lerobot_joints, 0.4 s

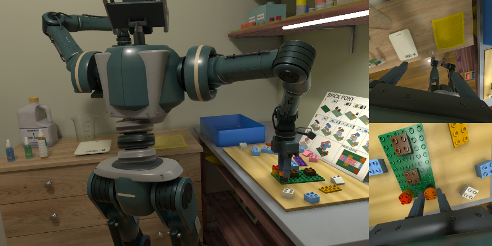R joints 76 127 -117 130 -109 56 72, 125 -474 53, 0 0 -100, -91 -42 0, 30. L joints -20 134 40 108 132 -88 41, 380 260 402, 0 0 -100, 0 -100 0, 110. Torso joints 446. Base. Camera -897 -471 465, 92 32 -23, 32 -95 -4
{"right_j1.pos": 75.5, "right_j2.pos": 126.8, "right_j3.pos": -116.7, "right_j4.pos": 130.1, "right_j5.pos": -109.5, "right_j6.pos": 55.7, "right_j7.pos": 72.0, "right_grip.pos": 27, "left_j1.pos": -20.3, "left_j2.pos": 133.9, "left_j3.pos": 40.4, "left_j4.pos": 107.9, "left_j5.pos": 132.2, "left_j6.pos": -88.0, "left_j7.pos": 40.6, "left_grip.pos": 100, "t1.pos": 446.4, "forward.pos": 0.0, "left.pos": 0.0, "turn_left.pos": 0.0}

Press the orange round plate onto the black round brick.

{"right_j1.pos": 76.6, "right_j2.pos": 125.0, "right_j3.pos": -119.8, "right_j4.pos": 128.8, "right_j5.pos": -112.2, "right_j6.pos": 54.4, "right_j7.pos": 74.1, "right_grip.pos": 1, "left_j1.pos": -20.5, "left_j2.pos": 134.4, "left_j3.pos": 40.6, "left_j4.pos": 107.6, "left_j5.pos": 132.5, "left_j6.pos": -88.0, "left_j7.pos": 40.7, "left_grip.pos": 100, "t1.pos": 446.1, "forward.pos": -0.1, "left.pos": -0.1, "turn_left.pos": 0.0}
